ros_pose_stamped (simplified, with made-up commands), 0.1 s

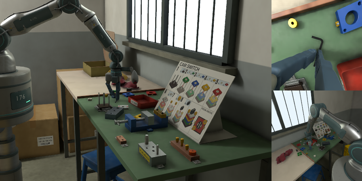R 527 370 17, 0 0 -100, 97 23 0, 4. Base. Camera 1286 -1168 509, -37 89 -25, 92 38 1
pose: {position: {x: 0.5274, y: 0.3698, z: 0.0169}, orientation: {x: 0.620, y: 0.785, z: -0.001, w: 0.003}}
gripper: {position: 0.0037}
base: {forward: 0.0000, left: 0.0000, turn_left: 0.000}

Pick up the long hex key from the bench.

pose: {position: {x: 0.5242, y: 0.3668, z: 0.0135}, orientation: {x: 0.567, y: 0.823, z: -0.001, w: 0.003}}
gripper: {position: 0.0068}
base: {forward: 0.0001, left: -0.0002, turn_left: 0.000}
